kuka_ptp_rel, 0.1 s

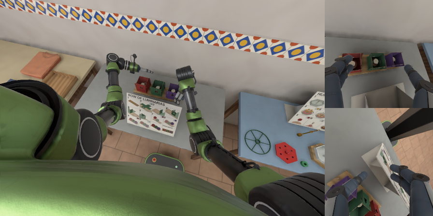R joints -29 24 89 -19 -103 -133, 520 14 308, -34 8 -94, -84 43 34, 50, tips 0 -34 145, 12 33 147, -12 33 147. L joints 27 29 68 69 -102 53, 690 327 324, 54 -38 -75, -22 -93 31, 116, tips 0 67 145, 12 -66 146, -12 -66 147. Torso joints 833. Base. Camera 95 19 1018, 43 12 -90, 27 -96 0

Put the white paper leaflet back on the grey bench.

R: PTP_REL {A1 -1.57, A2 2.91, A3 -4.90, A4 1.54, A5 1.70, A6 -0.48}
R: GRIP(50.5)
L: GRIP(116.2)
